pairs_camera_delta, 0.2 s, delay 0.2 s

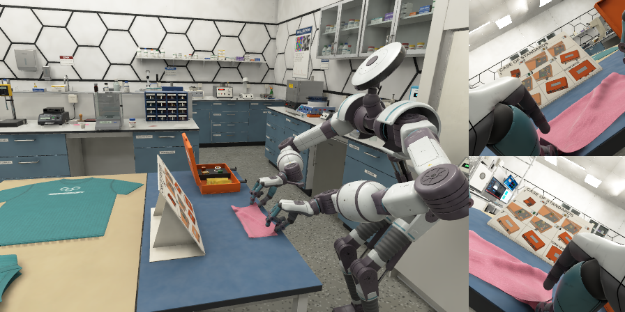R 106 225 1443, -52 86 -2, -75 -46 -47, 10, tips 21 37 152, 23 81 155, 9 55 93. L 162 288 1236, -57 79 23, 82 53 23, 9, tips 21 -39 152, 23 -82 155, 9 -54 92. Base. Camera 1445, 3 -96 -28

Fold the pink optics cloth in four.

R: position x=+17 y=-19 z=+14 rotation rx=+1.8 ry=+1.2 rz=-4.0 grip=+6 thumb thumb_x=+0 thumb_y=-5 thumb_z=+2 index index_x=+0 index_y=+0 index_z=+0 middle middle_x=+0 middle_y=+0 middle_z=+0 | L: position x=+24 y=-10 z=-12 rotation rx=+0.2 ry=+1.7 rz=-4.2 grip=+12 thumb thumb_x=+3 thumb_y=+12 thumb_z=+2 index index_x=+0 index_y=+1 index_z=+0 middle middle_x=+0 middle_y=-1 middle_z=+0 | base forward=+0 left=+0 turn_left=+0.0
